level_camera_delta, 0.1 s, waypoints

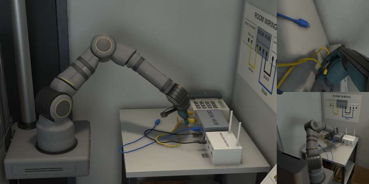R 210 737 1433, 41 91 6, -5 -5 100, 0, tips 15 30 91, 15 47 92, 5 36 62. Base. Camera 767, 1 39 92, 100 -2 0

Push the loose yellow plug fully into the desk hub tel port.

R505500500500499500501t501512493i503486492m500500497 B500500500
